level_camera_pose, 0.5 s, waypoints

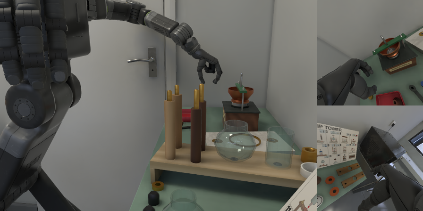R -111 28 279, 0 100 0, 36 0 -93, 96, tips 15 -12 123, 21 106 124, 4 106 125, -13 107 122, -28 104 102. L 205 203 1117, 4 100 2, -100 4 -5, 34, tips 15 -22 124, 24 -71 125, 6 -71 125, -10 -41 66, -21 -39 60. Base. Camera 377, -1 26 96, 100 3 0
R472507320500600500536500407096t500500500i500500500m500500500r500500500l500500500 L551551529504600502400504495034t500500500i500500500m500500500r500500500l500500500 B500500500

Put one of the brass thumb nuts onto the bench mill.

L522581562503600505404504474034r500500499
